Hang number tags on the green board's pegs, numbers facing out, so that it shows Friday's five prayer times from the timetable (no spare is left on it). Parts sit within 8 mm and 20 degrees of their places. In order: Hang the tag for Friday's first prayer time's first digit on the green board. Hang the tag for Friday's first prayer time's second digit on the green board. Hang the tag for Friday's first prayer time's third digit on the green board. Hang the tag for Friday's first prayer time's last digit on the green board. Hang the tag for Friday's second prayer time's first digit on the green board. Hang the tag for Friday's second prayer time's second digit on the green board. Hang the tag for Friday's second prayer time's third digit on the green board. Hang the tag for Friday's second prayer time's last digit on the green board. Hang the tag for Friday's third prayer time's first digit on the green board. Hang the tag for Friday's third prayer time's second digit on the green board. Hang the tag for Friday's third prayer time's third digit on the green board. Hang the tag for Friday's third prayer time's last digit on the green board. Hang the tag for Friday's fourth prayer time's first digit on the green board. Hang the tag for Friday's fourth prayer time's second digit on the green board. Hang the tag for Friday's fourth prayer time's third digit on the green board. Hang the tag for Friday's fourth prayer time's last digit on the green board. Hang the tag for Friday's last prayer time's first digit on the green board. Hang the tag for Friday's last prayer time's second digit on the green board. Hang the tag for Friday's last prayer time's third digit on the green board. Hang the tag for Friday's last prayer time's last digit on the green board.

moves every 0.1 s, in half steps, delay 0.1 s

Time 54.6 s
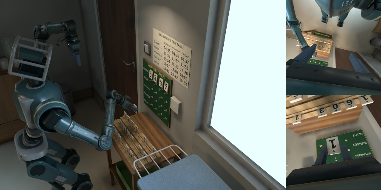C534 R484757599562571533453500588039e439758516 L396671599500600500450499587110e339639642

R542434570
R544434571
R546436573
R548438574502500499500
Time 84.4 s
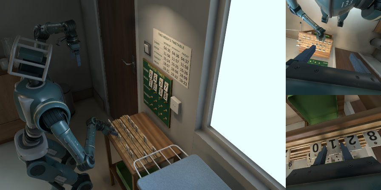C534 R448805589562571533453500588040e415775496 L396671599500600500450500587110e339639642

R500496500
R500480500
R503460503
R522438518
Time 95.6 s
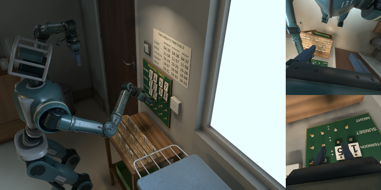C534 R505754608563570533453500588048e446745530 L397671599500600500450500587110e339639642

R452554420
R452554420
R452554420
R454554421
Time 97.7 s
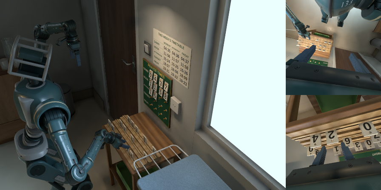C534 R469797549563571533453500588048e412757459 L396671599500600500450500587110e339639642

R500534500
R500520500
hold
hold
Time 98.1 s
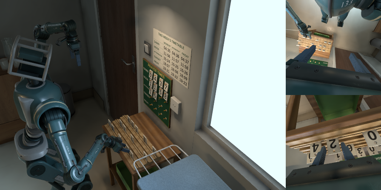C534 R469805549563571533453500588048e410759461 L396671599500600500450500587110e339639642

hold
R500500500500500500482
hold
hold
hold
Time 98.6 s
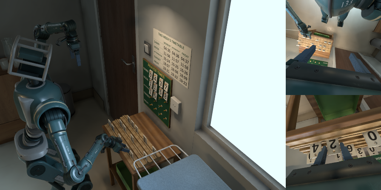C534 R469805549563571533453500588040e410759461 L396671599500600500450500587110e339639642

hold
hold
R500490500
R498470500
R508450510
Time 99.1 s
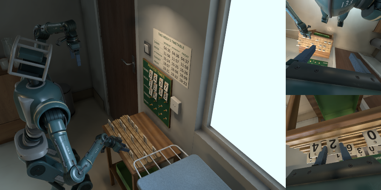C534 R469803549563571533453500588039e410759460 L397671599500600500450499587110e339639642

R526434529e540496522
R540428545
R546428555
R550432558
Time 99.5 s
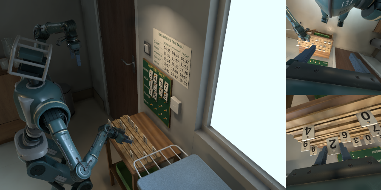C534 R475789556563571533453500588039e417758465 L397671599500600500450499587110e339639642

R552434558
R553436560
R553438560
R555440561
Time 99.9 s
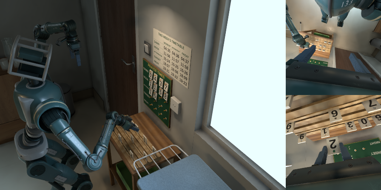C534 R488774571562571533453500588039e432760486 L396671599500600500450499587110e339639642

R555440561
R557442561
R557444559
R559444560
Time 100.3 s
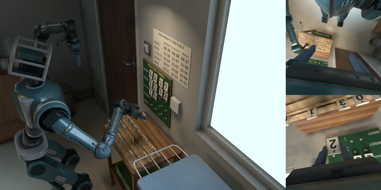C534 R499763582562571533453500588039e439757499 L396671599500600500450499587110e339639642

R559446560
R561448560e532450570
R564454559e528444569
R559464552502500499500
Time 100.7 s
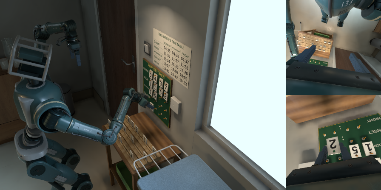C534 R512751595562571533453501588039e447747516 L396671599500600500450499587110e339639642

R547478536
R530490520
R513496507
hold
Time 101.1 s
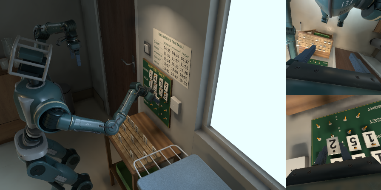C534 R520747602562571533453500588039e450739526 L396671599500600500450499587110e339639642

hold
R506500501
R511500505
R517498508
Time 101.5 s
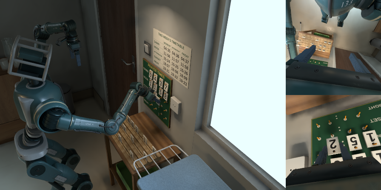C534 R522747603563570533453500588039e450738527 L396671599500600500450499587110e339639642

R518500509
R520502509
R520502511
R511502507
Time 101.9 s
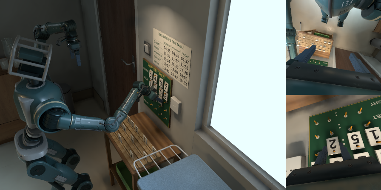C534 R525747605562571533453500588039e450736529 L396671599500600500450499587110e339639642

R503502503
hold
hold
R500500498500500500510
R500500498500500500509
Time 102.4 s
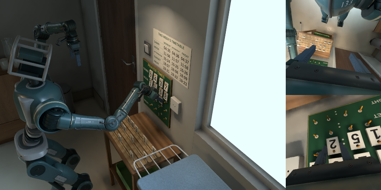C534 R526747605563570534453500588039e450735531 L396671599500600500450500587110e339639642

R500500500
hold
R491500496
R473500485
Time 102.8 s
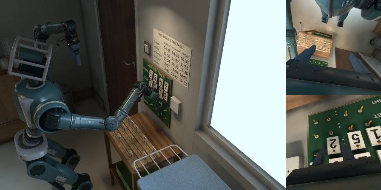C534 R526747605563570534453500588048e450735531 L396671599500600500450500587110e339639642

R453514472
R440536460
R433554453
R431562452
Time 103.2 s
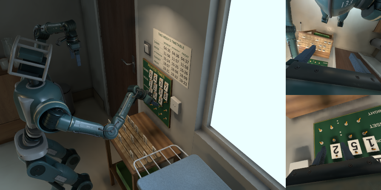C534 R515752598563570534453500588048e448743522 L396671599500600500450500587110e339639642

R431566452
R431568452e466546428
R434568451
R434568451
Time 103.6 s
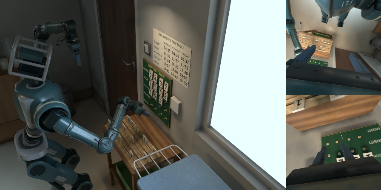C534 R501766588563570534453500588048e442755507 L396671599500600500450500587110e339639642

R433570453
R435570453
R437570454
R439568456
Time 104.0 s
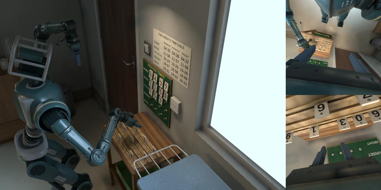C534 R487780578563570534453500588048e432763492 L396671599500600500450500587110e339639642

R447560462
R464548472
R479530485
R491512494
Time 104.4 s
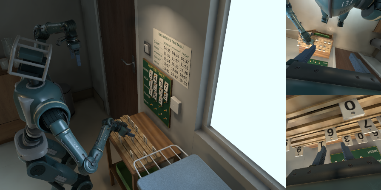C534 R476792570563570534453500588048e422766480 L396671599500600500450500587110e339639642

hold
hold
R502522500e500500500
R501542502
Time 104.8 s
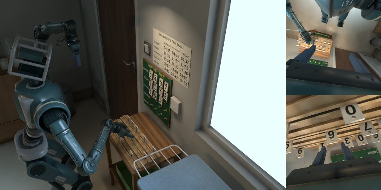C534 R476794570563570534453500588048e421766480 L396671599500600500450500587110e339639642

R502544500
R500534500
R500520500
R500506500
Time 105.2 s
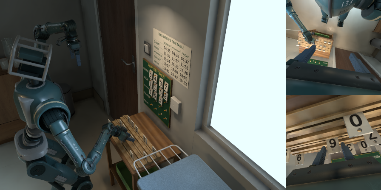C534 R476802570563570533453500588048e420767480 L396671599500600500450500587110e339639642

hold
hold
R500500500500500502482
hold
hold
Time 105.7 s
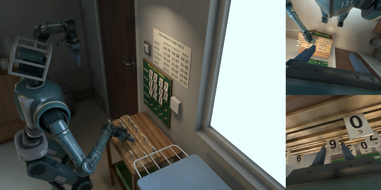C534 R476802570562571533453500588047e419768480 L396671599500600500450499587110e339639642

hold
hold
hold
R500488500
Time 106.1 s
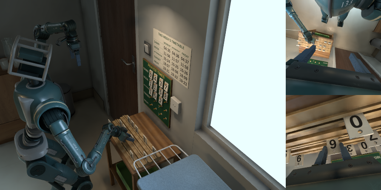C534 R476802570562571533453500588039e420768480 L396671599500600500450500587110e339639642

R500470500
R513450505
R538432513
R559422521
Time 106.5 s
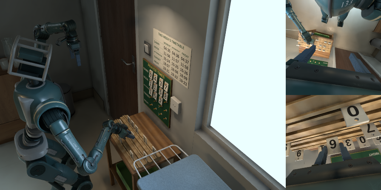C534 R478794571562571533453500588039e422766481 L396671599500600500450499587110e339639642

R568422525
R572424526
R574424526500500498500
R574426526e550462547
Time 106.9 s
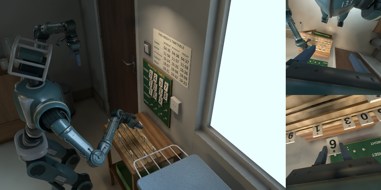C534 R495775577562571533453500588039e435760493 L396671599500600500450499587110e339639642

R571428528
R573426528
R575428529
R576430527
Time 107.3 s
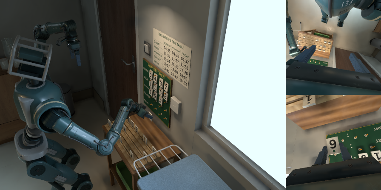C534 R510761582562571533453500588039e443753501 L396671599500600500450499587110e339639642

R577432529
R568444527
R552462521
R532482514
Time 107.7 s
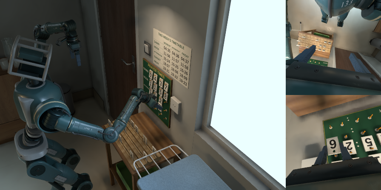C534 R525749588562571534453500588039e450742514 L396671599500600500450499587110e339639642

R513494505
hold
hold
hold
R506500501
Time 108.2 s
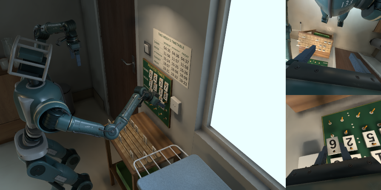C534 R528747590562571534453500588039e451739517 L396671599500600500450499587110e339639642

R511500505
R514500510
R518500511
R520500511
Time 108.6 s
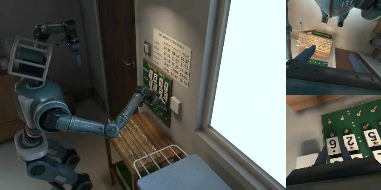C534 R530747591562571533453500588039e451738519 L396671599500600500450500587110e339639642

R520502511
hold
R503500503
hold
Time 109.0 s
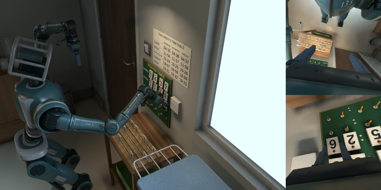C534 R533747593562571534453500588039e452735522 L396671599500600500450499587110e339639642

hold
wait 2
R500502500500500500510
R500502500500500500509
hold
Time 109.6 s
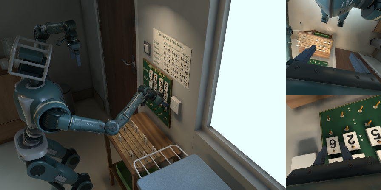C534 R533748593562571534453500588047e452736522 L396671599500600500450500587110e339639642

hold
R491500496
R473500485
R448510485
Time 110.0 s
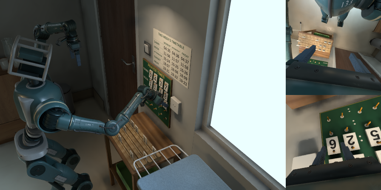C534 R532748592562571534453500588048e452736522 L397671599500600500450500587110e339639642

R424532500
R410548515
R404554522e476546480
R405554524
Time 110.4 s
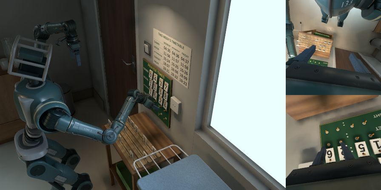C534 R515754592563570534453500588048e448746515 L396671599500600500450500587110e339639642

R405556526
R407558526
R407558526
R407558526
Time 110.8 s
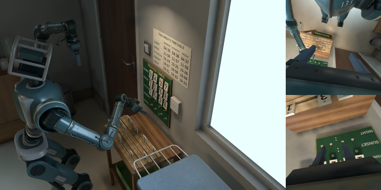C534 R495766598563570534453500588048e442755513 L396671599500600500450500587110e339639642

R409556527
R409558527
R409558527
R409558527
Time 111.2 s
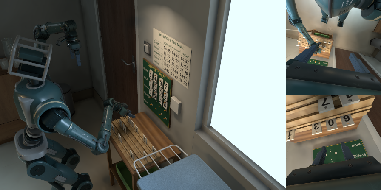C534 R475779604563570533453500588048e433764515 L396671599500600500450500587110e339639642

R413558526e461530515
R424554523e466524514
R444544517e472518512
R469528511
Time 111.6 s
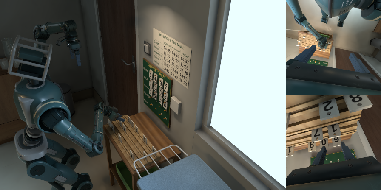C534 R457790609563570533453500588048e425771518 L396671599500600500450499587110e339639642

R486512505
hold
hold
R500520498
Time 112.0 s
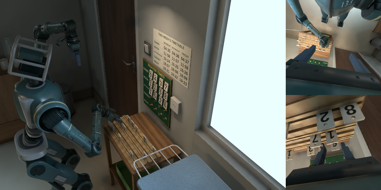C534 R454793610563570533453500588048e422773519 L396671599500600500450499587110e339639642

R502540499
R500544500
R500536500
R500520500
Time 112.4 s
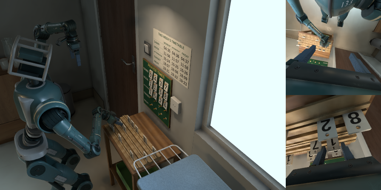C534 R455800610563570533453500588048e421774517 L397671599500600500450499587110e339639642

R500506500
hold
hold
R500500500500500500482
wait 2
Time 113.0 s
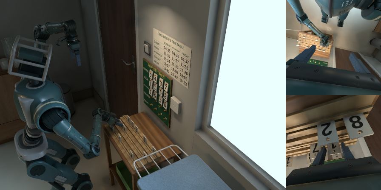C534 R455802610563570534453500588045e420774517 L396671599500600500450500587110e339639642

hold
hold
hold
R500490500
R500472500
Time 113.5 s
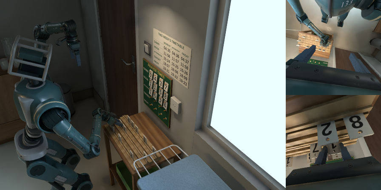C534 R455802609563570533453500588039e420774517 L396671599500600500450500587110e339639642

R511446505
R534424514e535474527
R556416522
R573422528
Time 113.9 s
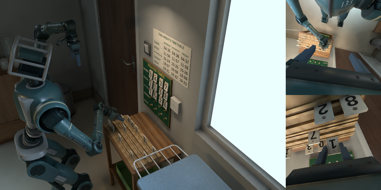C534 R459789612563570534453500588039e424772520 L396671599500600500450500587110e339639642

R583432533
R588440536500500500500
R592446537
R591450539
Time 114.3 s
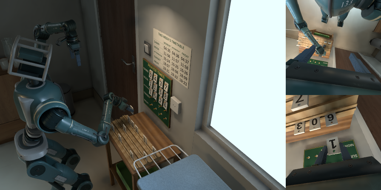C534 R478775619562571533453500588039e432762529 L396671599500600500450499587110e339639642

R593454539e532438547
R595460540e529434548
R585470538
R565482530
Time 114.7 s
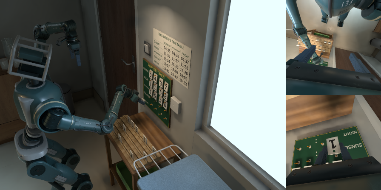C534 R498766627562571533453500588039e439749540 L396671599500600500450499587110e339639642

R539492518
R517498506
R504500501
hold
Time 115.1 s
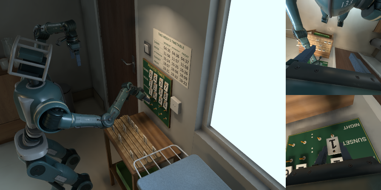C534 R505764631562571533453500588039e440743546 L396671599500600500450499587110e339639642

hold
R505502503
R511502507
R517500508
R518500511
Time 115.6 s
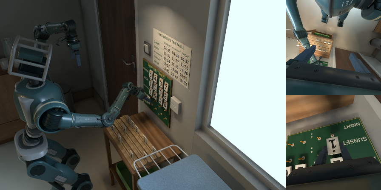C534 R506764631562571533453500588039e440742547 L396671599500600500450499587110e339639642

R520500511
R520502511
R513502507
hold
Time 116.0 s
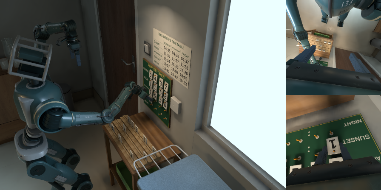C534 R510765634562571533453500588039e440738551 L396671599500600500450499587110e339639642

hold
R500502500500500500510
R500502500500500500509
hold
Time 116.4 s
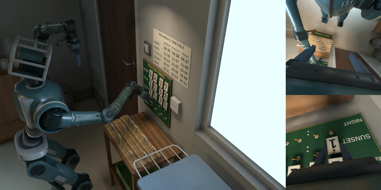C534 R510765634562571533453500588046e440737551 L396671599500600500450500587110e339639642

hold
R499500498
R482500489
R462502480
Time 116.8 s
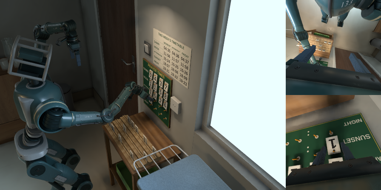C534 R510765634562571533453500588048e440738551 L396671599500600500450500587110e339639642

R436514476
R417526476
R409534477e481558458
R408536479e480550464
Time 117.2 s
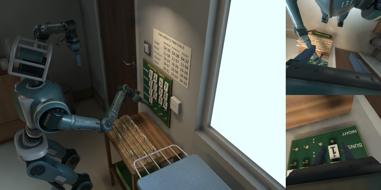C534 R495768628562571534453500588048e438748543 L396671599500600500450500587110e339639642

R406538479
R406540479
R408540479
R408540479
